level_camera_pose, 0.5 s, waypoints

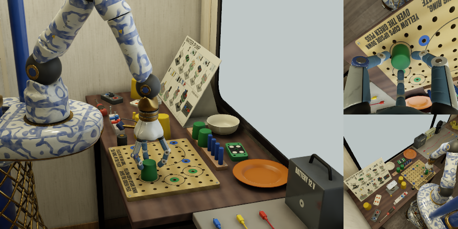R -68 727 1362, -1 100 0, 67 0 74, 54, tips 0 -35 146, 30 18 146, -30 18 146. Base. Camera 799, 0 38 92, 100 0 0
R483682591499600500567500574054t500500500i500500500m500500500 B500500500

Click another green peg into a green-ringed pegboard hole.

R492673606500600500566500575063t500496501i504502501m496502501
